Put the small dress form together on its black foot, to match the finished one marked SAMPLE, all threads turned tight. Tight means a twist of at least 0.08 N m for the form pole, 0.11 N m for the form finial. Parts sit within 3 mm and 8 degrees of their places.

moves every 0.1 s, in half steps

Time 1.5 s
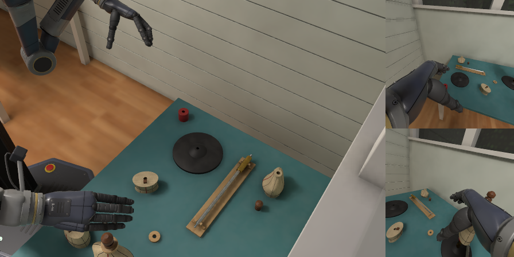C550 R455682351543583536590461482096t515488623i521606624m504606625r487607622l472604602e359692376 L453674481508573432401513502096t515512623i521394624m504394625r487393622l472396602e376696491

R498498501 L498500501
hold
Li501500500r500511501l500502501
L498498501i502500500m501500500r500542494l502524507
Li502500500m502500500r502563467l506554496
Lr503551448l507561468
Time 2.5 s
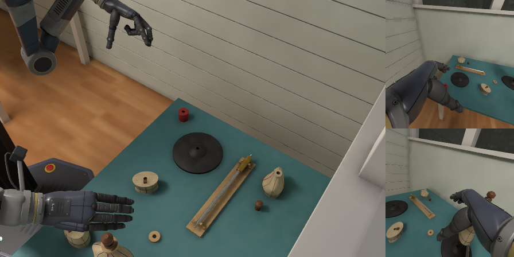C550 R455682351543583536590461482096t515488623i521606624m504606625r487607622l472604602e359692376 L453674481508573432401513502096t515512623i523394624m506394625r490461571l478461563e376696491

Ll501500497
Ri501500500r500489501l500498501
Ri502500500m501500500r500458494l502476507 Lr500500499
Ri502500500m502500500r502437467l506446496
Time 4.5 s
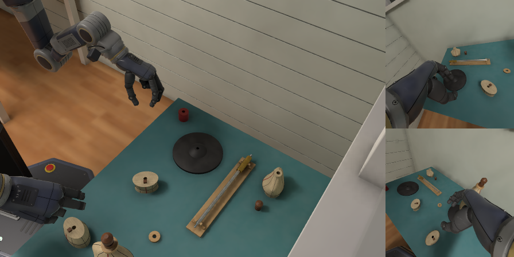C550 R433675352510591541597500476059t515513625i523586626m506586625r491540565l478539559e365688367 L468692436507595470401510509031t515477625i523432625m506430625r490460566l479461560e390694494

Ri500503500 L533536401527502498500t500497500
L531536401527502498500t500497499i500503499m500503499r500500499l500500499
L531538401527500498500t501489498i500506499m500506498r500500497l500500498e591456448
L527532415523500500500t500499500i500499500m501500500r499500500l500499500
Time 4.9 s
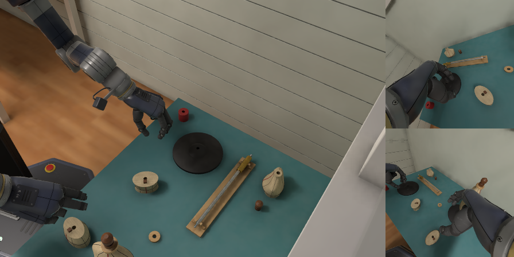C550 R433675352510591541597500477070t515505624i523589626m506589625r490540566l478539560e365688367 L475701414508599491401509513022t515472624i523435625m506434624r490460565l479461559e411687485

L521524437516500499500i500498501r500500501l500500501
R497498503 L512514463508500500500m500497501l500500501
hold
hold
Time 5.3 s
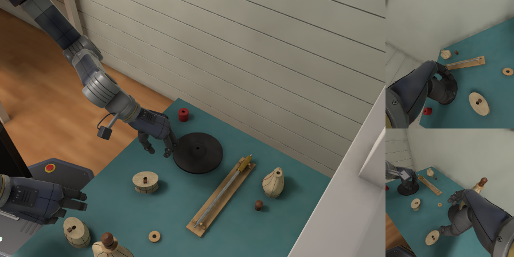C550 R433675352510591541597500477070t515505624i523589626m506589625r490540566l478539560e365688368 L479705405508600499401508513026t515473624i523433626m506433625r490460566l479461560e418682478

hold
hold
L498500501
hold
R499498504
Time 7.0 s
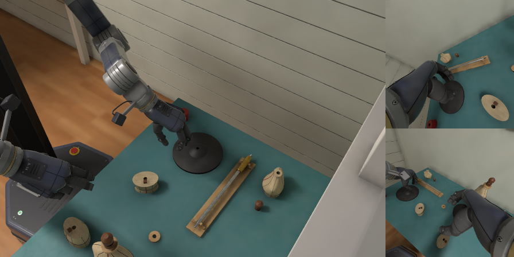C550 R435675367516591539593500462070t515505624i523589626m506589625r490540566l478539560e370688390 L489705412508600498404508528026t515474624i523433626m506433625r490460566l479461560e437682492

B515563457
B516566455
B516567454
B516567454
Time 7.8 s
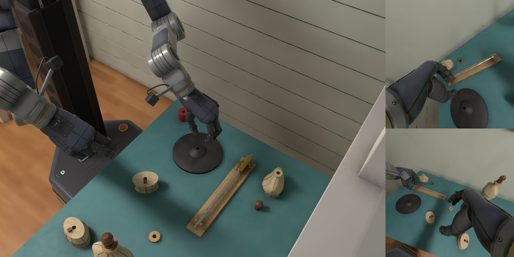C550 R445675389525591534580500441070t515505624i523589626m506589625r490540566l478539560e389688429 L508705420507600496414508551026t515474624i523433626m506433625r490460566l479461560e480682510

B511545469
B509538474
B507530480
B504521486
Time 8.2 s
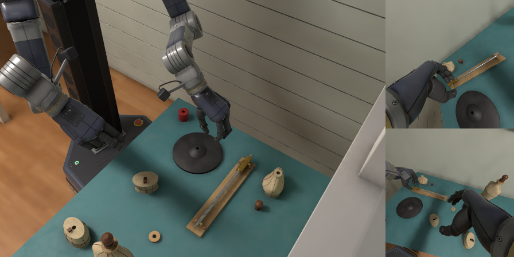C550 R450675396527591531575500434070t515505624i523589626m506589625r490540566l478539560e397688440 L516705421506600495419508558026t515474624i523433626m506433625r490460566l479461560e494682513

B502512491
hold
hold
hold
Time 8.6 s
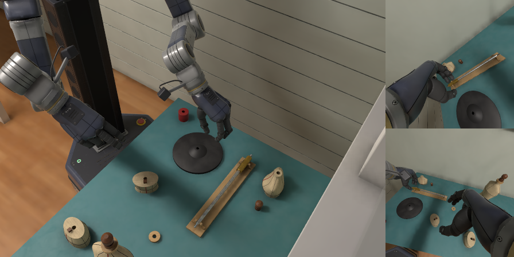C550 R450675397528591531574500433070t515505624i523589626m506589625r490540566l478539560e398688442 L515705421506600495420508559026t515474624i523433626m506433625r490460566l479461560e497682514

hold
hold
hold
hold
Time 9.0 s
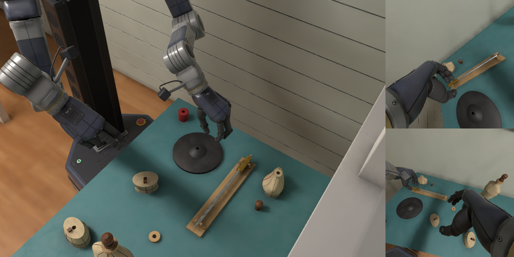C550 R450675397528591531574500433070t515505624i523589626m506589625r490540566l478539560e398688442 L516705421506600495420508559026t515474624i523433626m506433625r490460566l479461560e497682514

hold
hold
R500506503e501508499 L500506503e501506499
R500522503e501522499 L500522503e501522499
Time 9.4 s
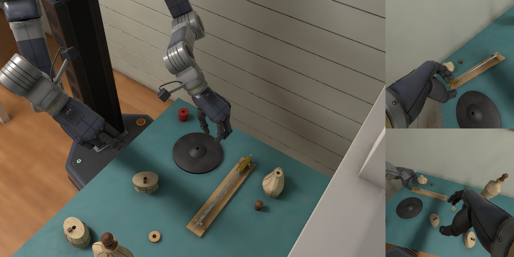C550 R450676396528591531574500433070t515505624i523589626m506589625r490540566l478539560e398689442 L515705421506600495420508559026t515474624i523433626m506433625r490460566l479461560e497682514

R500538503e500536500 L500538503e500536500
R500546503e500542503 L499546501e497542500
R499546501e499544504 L499546501e499542501
R499540501e500540500 L500540503e500540500
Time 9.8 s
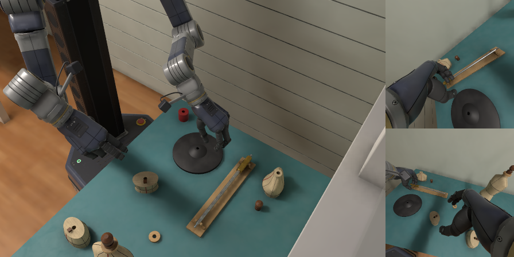C550 R450686396528591531574500433070t515505624i523589626m506589625r490540566l478539560e398698443 L515716421506600495420508559026t515474624i523433626m506433625r490460566l479461560e496691514

R500528503e503536492 L500528503e504536496
hold
hold
hold
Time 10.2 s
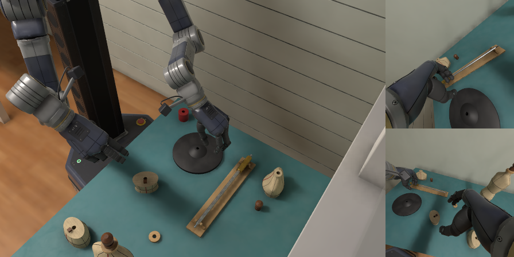C550 R450689396528591531574500433070t515505624i523589626m506589625r490540566l478539560e398702442 L515719421506600495420508559026t515474624i523433626m506433625r490460566l479461560e497696514

hold
hold
L517508483
L537516463
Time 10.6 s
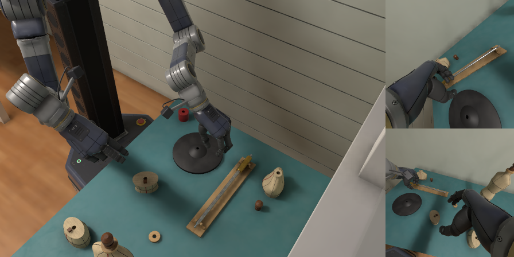C550 R450689397528591531574500433070t515505624i523589626m506589625r490540566l478539560e398702442 L518720418506600495420508559026t515474624i523433626m506433625r490460566l479461560e497695513

L552522445
L561526436
L552520445499500499500
L538512462
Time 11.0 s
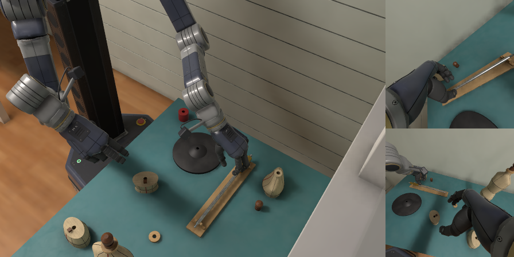C550 R450689396528591531574500433070t515505624i523589626m506589625r490540566l478539560e398702442 L529725406506600496420508559026t515474624i523433626m506433625r490460566l479461560e500687503

L518506482
hold
L500498503
hold
hold
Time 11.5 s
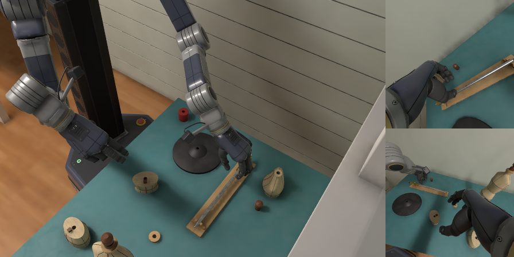C550 R450689397528591531574500433070t515505624i523589626m506589625r490540566l478539560e398702442 L531726404507600495420508559026t515474624i523433626m506433625r490460566l479461560e500685501

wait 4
L500498503
hold
hold
L499518504
L499538504
L499550501
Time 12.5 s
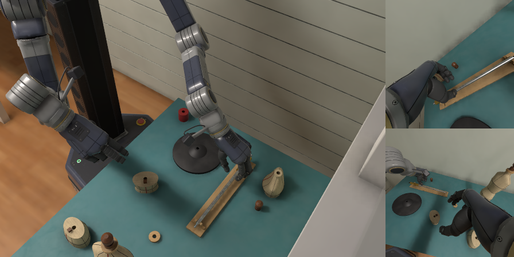C550 R450689397528591531574500433070t515505624i523589626m506589625r490540566l478539560e398702442 L531730404507600495420508559026t515474624i523433626m506433625r490460566l479461560e500686502

L499548501
L497540503
L500530503
L500516503
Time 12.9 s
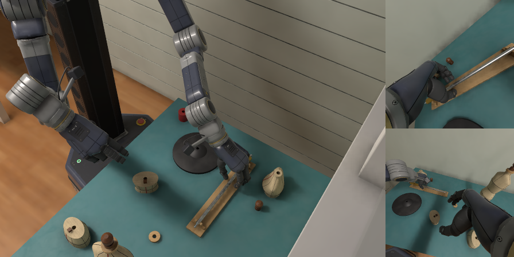C550 R450689396528591531574500433070t515505624i523589626m506589625r490540566l478539560e398702442 L531739404507600495420508559026t515474624i523433626m506433625r490460566l479461560e498687502

hold
hold
hold
Lt500495500i500505500m500504500
Lt500494500i500506500m500505500
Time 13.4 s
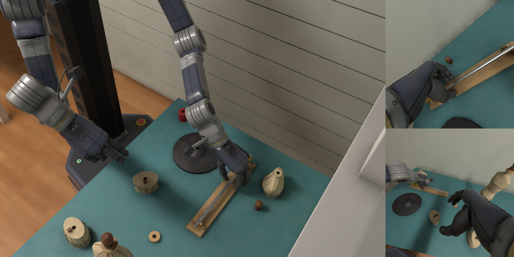C550 R450689396528591531574500433070t515505624i523589626m506589625r490540566l478539560e398702442 L531740404507600495420508559024t515473624i523434626m506433625r490460566l479461560e498687502

Li500506500m500505500
Lt500495500i500506500m500505500
Lt500496500i500506500m500505500
Lt500496500i500507500m500505500
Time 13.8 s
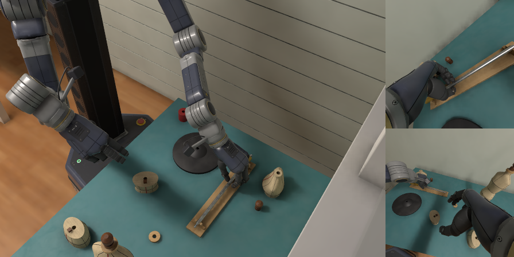C550 R450689396528591531574500433070t515505624i523589626m506589625r490540566l478539560e398702442 L531740404507600495420508559010t515466624i524442626m506440625r490460566l479461560e498687502

Lt500498500i500507499m500505500
Lt500501500i500502499m500505500
Lm500505500
Lt500497499i499503499m500500499
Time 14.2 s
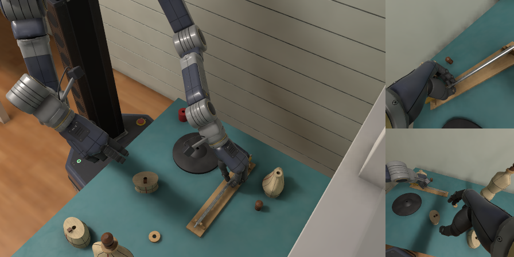C550 R450689396528591531574500433070t515505624i523589626m506589625r490540566l478539560e398702442 L531740404507600495420508559007t515467625i524445626m506445626r490460566l479461560e498687502

Lt501490497i499506498m500502498r500500499l500500499
Lt501484495i498509497m500505496r500500497l501500497
Lt502481493i498510496m500508496
Lt501482494r500500497l501499497
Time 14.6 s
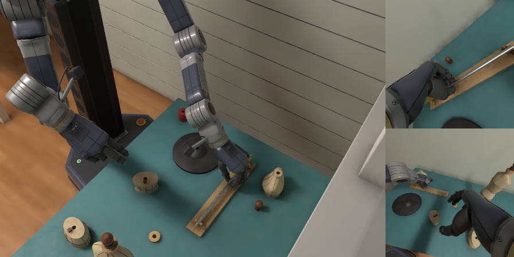C550 R450689396528591531574500433070t515505624i523589626m506589625r490540566l478539560e398702442 L531740404507600495420508559004t515464624i524446626m507445625r490460563l479461557e498687502

Lt501483494r500500497l501500497
Lr500500497
Lr500500497l500500498
hold
Lr500499497l500500498
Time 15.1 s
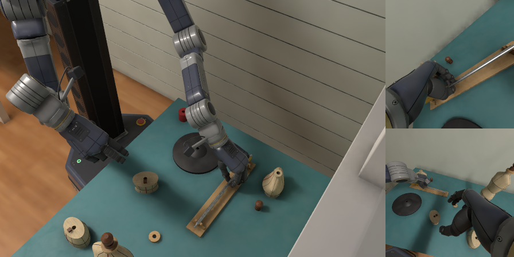C550 R450689396528591531574500433070t515505624i523589626m506589625r490540566l478539560e398702442 L531740404507600495420508559004t515464624i524446625m507445625r491460559l479460554e498687502

L499494501
Ll500499498
L500494500r499499498
hold
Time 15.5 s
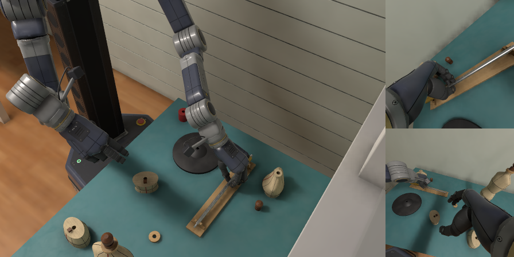C550 R450689396528591531574500433070t515505624i523589626m506589625r490540566l478539560e398702442 L531740404507600495420508559004t515464624i524446625m507445625r490459557l479460552e498687502

hold
Lt502483494r500498499l500499499
R511498500500496500500t500510500i500493500m500492500
R531494494501488499500t500514500i500489500m500488500
R554492486501478499500t500513500i500489500m500488500
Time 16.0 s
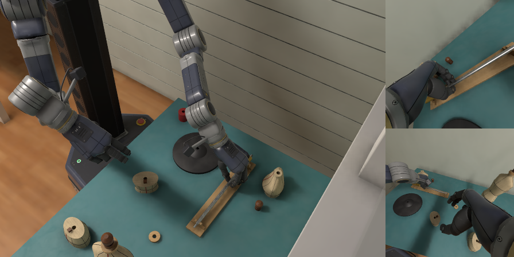C550 R453689396527590533577500436056t515512624i523583626m506583625r490540566l478539560e399701440 L531740404507600495420508559004t515464624i524446625m507445625r490457556l478459551e498687502

R575490479501470499500t500511500i500488500m500488500
R586488479501466499500t500501500i500499500m500499500 L500486503
R586488482501464499500t501511498i500494499m500494498r500500499l501500498 L500468503
R585486489503464497500t500502500i500495500m500496500r500500501l501500500 L499442504
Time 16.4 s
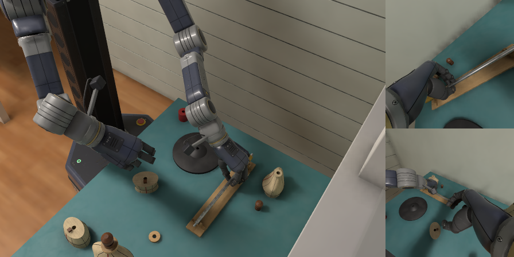C550 R470687391518590541591501458039t515521624i523575626m506575625r490540566l479539559e407692429 L531737404507600495420508559004t515464624i524446625m507445625r490457556l478459551e498687502

R583486499503466497500t500502500i500495500 L496414507499500501500e518490501
R582486511503466497500t500501500m500499500r500500501 L486406523494504506500
R582488523501466499500t501516497i499492498m500493498r500501498l500501498 L467414547487508513500
R581488533501464499500t500502500i500497500m500498500r500500499l500501500 L458428562480510520500
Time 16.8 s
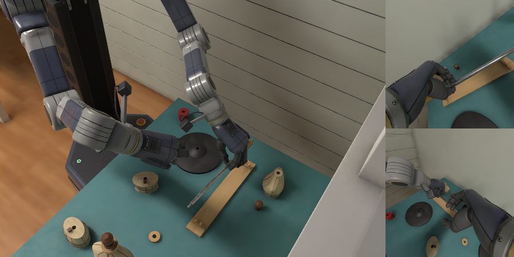C550 R488684392507588547599501483026t516528623i523569625m506569624r490540566l479539559e418680421 L527719408502599490421508561004t515464624i524446625m507445625r490457556l478459551e501690507

R576486542503464497500t500508498i500494499m500494499r500500498l500500498 L458440565476512524500
R575486550503466497500t499491502i501504501m500503501r500500501l500499501 L465456558476512527500
R574488551501466499500r500500501 L473468544477512528500
R565490545501470499500 L482476533479514530500
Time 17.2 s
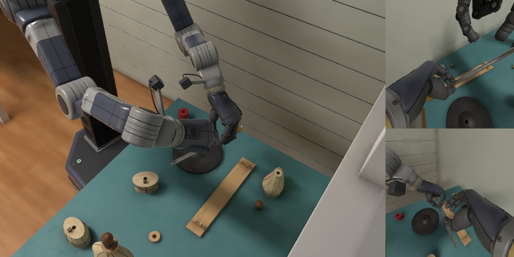C550 R505682402494587549599500511026t515527624i524568625m506568625r490540565l479539559e431667420 L519709420482595473425505566003t515464624i524446625m507445625r490457556l478459551e498698520

R547492535501478499500 L487482524480514531500
R527494524501488499500 L490486521480512531500
R508496511500496500500 L490488518479512530500
L492488517479512530500
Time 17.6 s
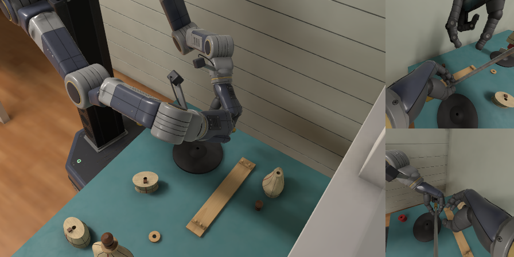C550 R512681407489587549598500522030t515524624i524569625m506569625r490540566l479539559e437659421 L516705424458583462432499573003t515464624i524446625m507445625r490457556l478459551e495702527

L492488517480512531500
L492490517480512531500
L492492517480512531500
R499498501 L492490517479512530500
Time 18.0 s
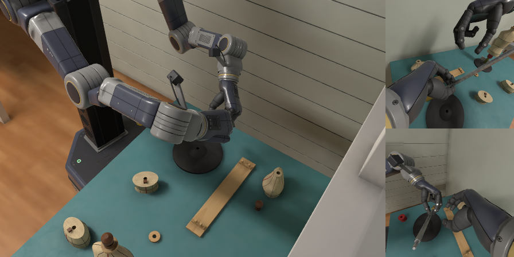C550 R512681407489587549598500522030t515524624i524569625m506569625r490540566l479539559e437660421 L513703427437564456439495579003t515464624i524447625m507445625r490457556l478459551e492704531

L490490516479512530500
L490490516480512531500
L490492516480512531500
L490490516479512530500t504483494m498509496
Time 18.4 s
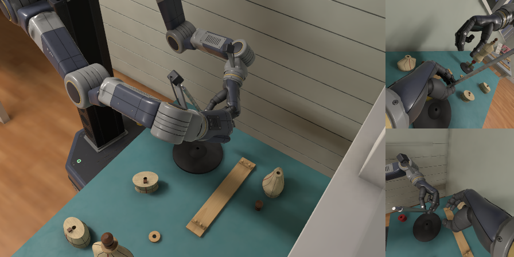C550 R512681407489587549598500522030t515524624i524569625m506569625r490540566l479539559e437659421 L511701430421540454448495585003t515464624i524447625m507445625r490457556l478459551e490705533

L490490516479512530500
L489492514480512531500
L487492513480512531500
L487498513482512527500m500507496
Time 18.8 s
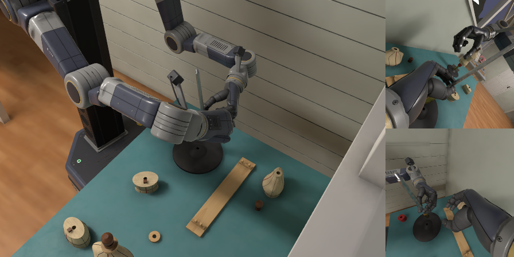C550 R512681407489587549598500522030t515524624i524569625m506569625r490540566l479539559e437659421 L509698432412517457455497589003t515464624i524447625m505446625r490457556l478459551e489705533

L492508511484510521500
L493518507490506516500
L496524504
L497524503
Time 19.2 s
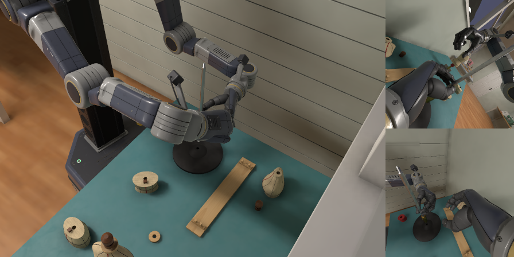C550 R512681407489587549598500522030t515524624i524569625m506569625r490540566l479539559e437659421 L507701434408500461461500592003t515464624i524447625m506445625r490457556l478459551e488705532

L499520501
L497512500
L497504500
hold
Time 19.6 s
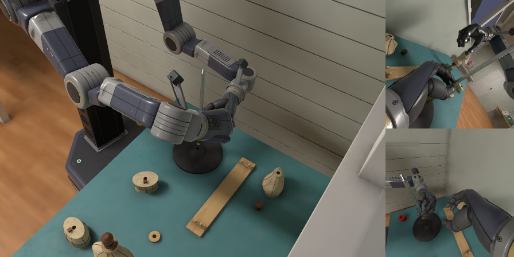C550 R512681407489587549598500522030t515524624i524569625m506569625r490540566l479539559e437659421 L507705434408500461461500592003t515464624i524447625m506446625r490457556l478459551e488705532

hold
hold
hold
hold
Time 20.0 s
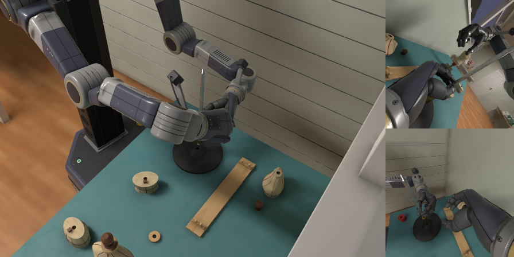C550 R512681407489587549598500522030t515524624i524569625m506569625r490540566l479539559e437659421 L507705434408500461461500592003t515464624i524447625m506446625r490457556l478459551e488705532

hold
hold
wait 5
L497500503
R494498503
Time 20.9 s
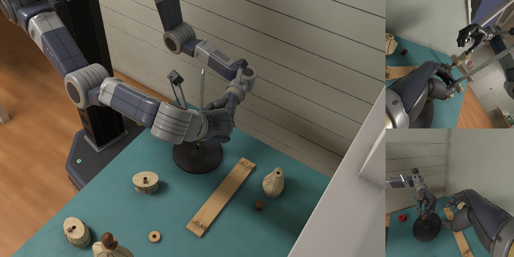C550 R512681407489587549598500522030t515524624i524569625m506569625r490540566l479539559e437659421 L507705434408500461461500592003t515464624i524447625m506446625r490457556l478459551e488706532

hold
hold
hold
L496502499
L493508499501500499500
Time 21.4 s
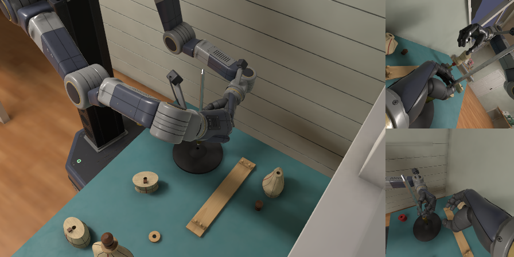C550 R512681407489587549598500522030t515524624i524569625m506569625r490540566l479539559e437660421 L507705434408500461461500592003t515464624i524447625m506446625r490457556l478459551e488706532

L493510499503502497500
L494510500504502496500
L497510500
L497510500
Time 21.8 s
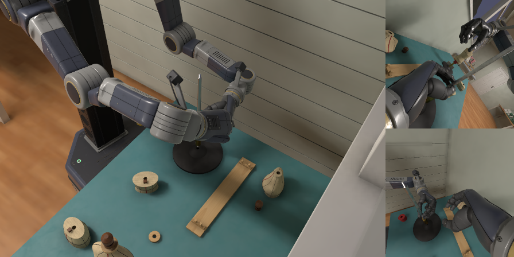C550 R512681407489587549598500522030t515524624i524569625m506569625r490540566l479539559e437660421 L506708434408503462462498592003t515464624i524447625m506446625r490457556l478459551e488705532

L497510500e506498503
L499508501e507498504
L500510503
L497508503
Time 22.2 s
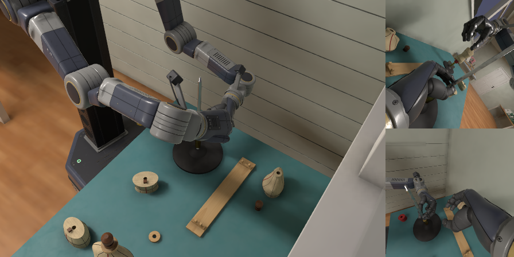C550 R512681407489587549598500522030t515524624i524569625m506569625r490540566l479539559e437660421 L506711434408503462462498592003t515464624i524447625m506446625r490457556l478459551e489705532

L497504503
L499500501
hold
hold
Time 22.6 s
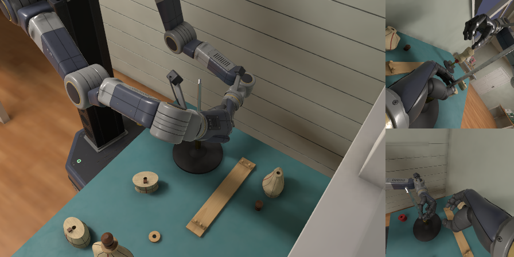C550 R512681407489587549598500522030t515524624i524569625m506569625r490540566l479539559e437660421 L506712434408503462462498592003t515464624i524447625m506446625r490457556l478459551e489705532

R493494524503498500500t500505500i500495500m500497500
R487488549507496501500m500496500
R482484572511496503500t500502500i500498500m500499500
R479482583514496503500t501508498i499496499m500497499r500500499l500501499
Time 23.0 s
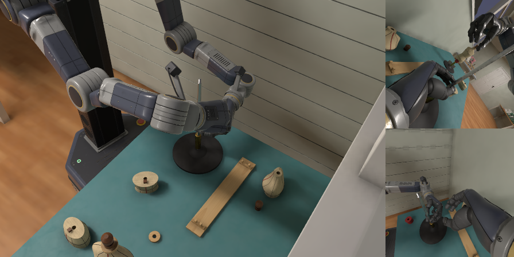C550 R510679414488585552597500523023t515528624i524565626m506566625r490540566l479539559e436666424 L506712434408503462462498592003t515464624i524447625m506446625r490457556l478459551e489705532

R480492582511496503500t500501500i500499500m500498500r500500501l500501500
R480502571t500506498i499496499m500497499r500500499
R484506552t501510497i499494498m500495498r500500497l501500498
R489504537503500500500t500498501i500501500m500500501r500500501l501500500
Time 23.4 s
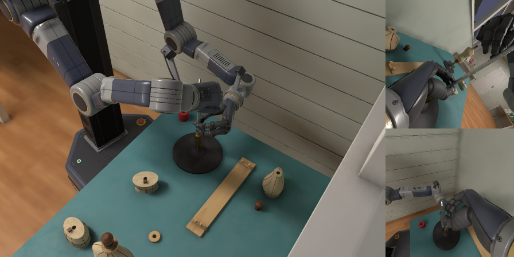C550 R506678431485581556597500525012t516535623i523561624m506563624r490540565l479540559e434677431 L506712434408503462462498592003t515464624i524447625m506446625r490457556l478459551e489705532

R493502518r500500501
Rt499492502r500500502
hold
Rt500499500
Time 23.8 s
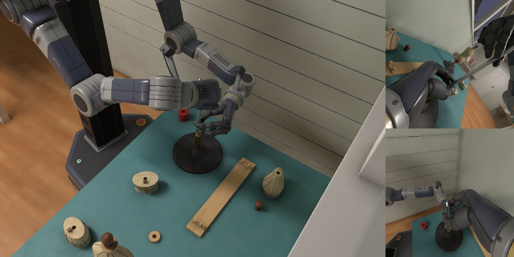C550 R506679433485581557597500525020t515529624i523564625m506564625r490540566l479539559e434678432 L506712434408503462462498592003t515464624i524447625m506446624r490457556l478459551e489705532

Rt500505500i500497500m500496500 Lt502487496i498507498m500505498
Ri500496500m500495500 Lt501496499i499502499m500502499
R499500501t500505500i500496500m500495500 Lt500501500i500499500m500499500
Rt500505500i500496500m500495500 Lt500502500i500498500m500498500
